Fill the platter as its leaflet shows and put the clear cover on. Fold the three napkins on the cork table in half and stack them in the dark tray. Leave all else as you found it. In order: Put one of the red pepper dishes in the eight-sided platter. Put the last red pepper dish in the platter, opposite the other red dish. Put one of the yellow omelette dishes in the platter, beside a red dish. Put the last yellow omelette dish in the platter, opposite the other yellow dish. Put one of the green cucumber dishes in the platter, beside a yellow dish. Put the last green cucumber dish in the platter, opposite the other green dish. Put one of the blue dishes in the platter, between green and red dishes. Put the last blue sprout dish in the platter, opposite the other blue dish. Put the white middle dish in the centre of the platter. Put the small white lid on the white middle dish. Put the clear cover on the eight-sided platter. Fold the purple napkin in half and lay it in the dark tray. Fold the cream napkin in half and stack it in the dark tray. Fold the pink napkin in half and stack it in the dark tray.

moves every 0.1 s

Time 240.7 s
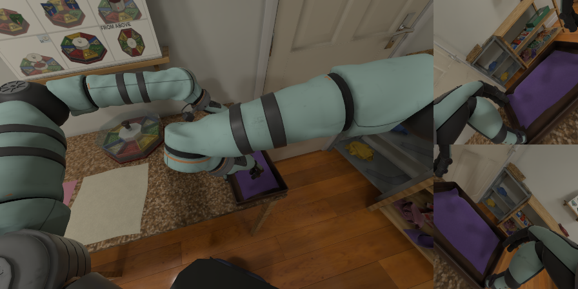C548 R510586292500600500597500524055t513506605i517573605m503573605e554518272 L498586340500600500403500476055t512495605i518427606m504427606e410532305 E520536

B496507500
B491514500
B486522500
B481529500
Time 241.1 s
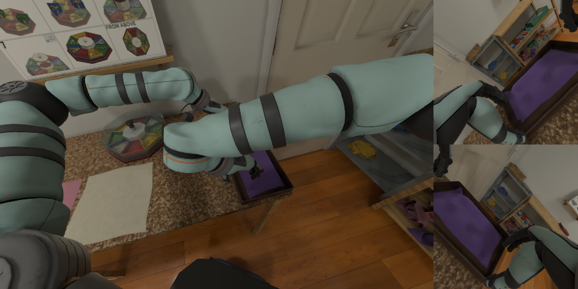C548 R509586292499600500597500524055t513506605i517573605m503573605e552518272 L497586340500600500403500476055t512495605i518427606m504427606e408532304 E520536

B477536500
B473542501
B470547501
B468551500
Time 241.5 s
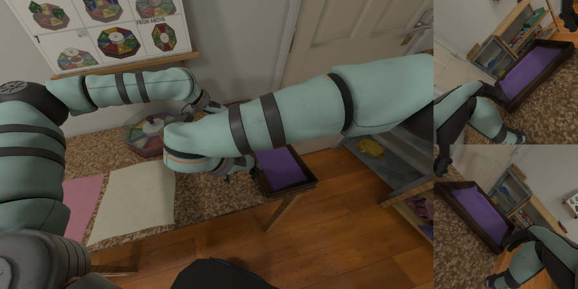C548 R509586292500600500597500524055t513506605i517573605m503573605e550518271 L498586340500600500403500476055t512495605i518427606m504427606e406532304 E520536

B466554500
B464556501
B463558501
B463558501
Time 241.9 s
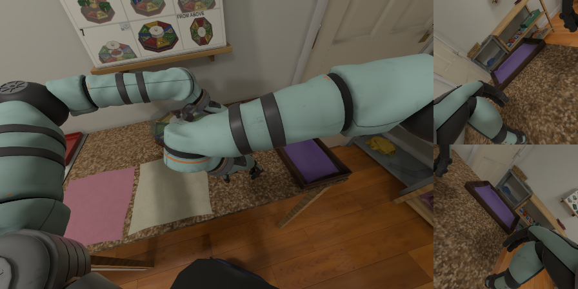C548 R509586292500600500597500524055t513506605i517573605m503573605e554518272 L498586340500600500403500476055t512495605i518427606m504427606e409532305 E520536

B464556501
B465554500
B467552500
B470547501
